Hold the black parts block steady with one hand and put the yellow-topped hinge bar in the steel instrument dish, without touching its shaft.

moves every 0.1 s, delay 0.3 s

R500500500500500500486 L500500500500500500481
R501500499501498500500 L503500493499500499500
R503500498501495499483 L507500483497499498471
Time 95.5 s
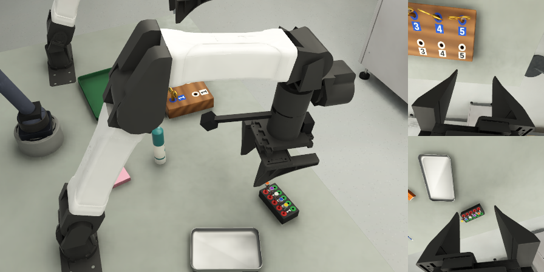C546 R522652373497600500471499596075 L480654514499600499471501596075

R505500497503490498500 L514500468494499496500
R508499496504485497486 L520500452492499494481
R509499495505483497500 L525500442491498492500
R509498495506482497487 L526500439490498491482
R510498495506481496500 L526500439489498492500
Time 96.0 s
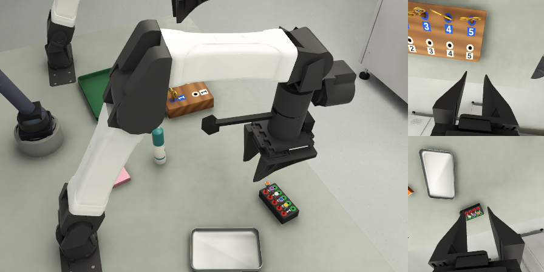C546 R524652372498600502461497592034 L484654505503600493471508595019

R511497495507481495500 L525498438489498492500
R511496496507481495500 L525499437489498493500
R510496495507482495500 L527500437489498492500
R510495496506482495500 L528502437489498492500
R510495496506481495500 L528501438489498492500
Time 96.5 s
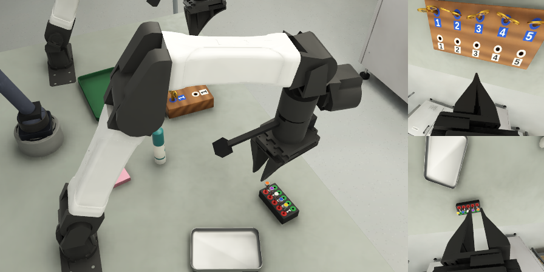C546 R528653370500599511435492576021 L496653478517596478470526592000

R510494496506481495500 L527502438489498492500
R511494495507481494500 L525502438489499492500
R512494495507482494500 L525502438489499492500
R512495496507482495500 L526502438489499492500
R512495496506481495500 L527503438489498492500
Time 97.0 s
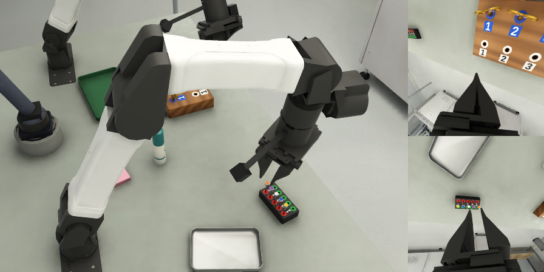C546 R531653368500598519415490552021 L508654450530588464471544585000

R511498496506481495500 L526503439489499493500
R510503496506481497500 L526504439489499493500
R509505495506482498500 L525504438489499492500
R509507496506482498500 L525505438488499492500
R508507496506481498500 L525506439489499492500
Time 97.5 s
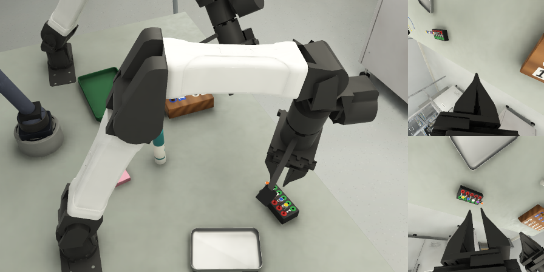C546 R536652366500596528403493524021 L520654424542577452476560576000

R507507497505482498500 L525507442490498493500
R505508498505483498500 L524509444490498493500
R504508498505484498500 L522511449491498494500
R503508498505486498500 L519513455493499494500
R501508499504489499500 L515513463494499496500
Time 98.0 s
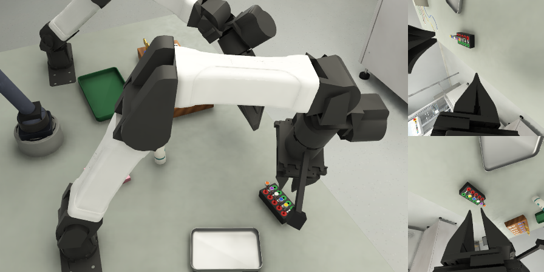C546 R539654364495594535400497494021 L531656398552562441483575564000

R498508500503492501500 L510512472495499497500
R496509500502495502500 L506510481497499498500
hold
L502506494
hold
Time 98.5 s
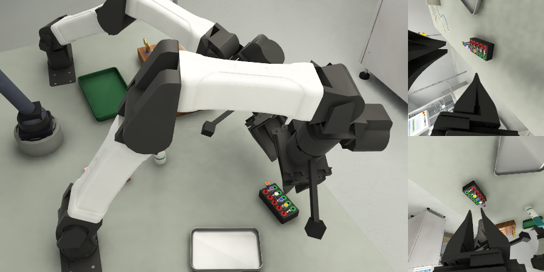C546 R541655364493592538403502478021 L537659384557553437487581557000

hold
R499506499 L502507495
R500508499501499501500 L502511492
R501511498501498500500 L502515488499498499500
R501513498501497499500 L502518483499497498500
R501514498500497499500 L502520481498497498500
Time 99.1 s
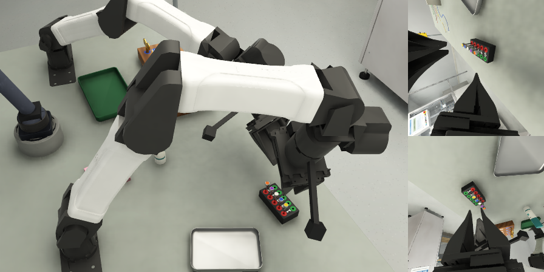C546 R541656363493592538403502477021 L538660383557553437488581557000

R501512499500496498500 L502523483
R501512499 L501523488499498500500
R501513498 L500521493500498500500
R500512498500500500500 L497522498501499501500
R500511498 L494529501503499504500
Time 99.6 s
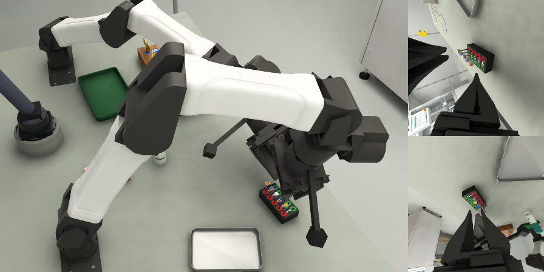C546 R541661363493592538404504472021 L539667377560551438487582555000

R500510498 L490541505506499507500
R500509498 L485553509509499511500
L483558511510499512500
hold
hold
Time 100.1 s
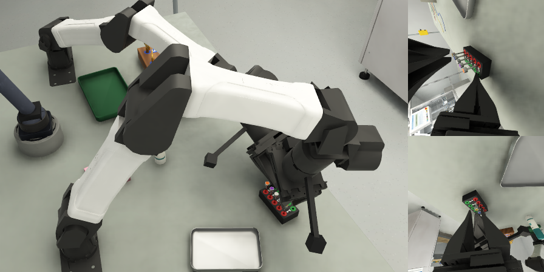C546 R541665363493592538404504472021 L539670376561549438489583554000

hold
hold
R499507498
R499509498500500501496
R500508498 L482558512
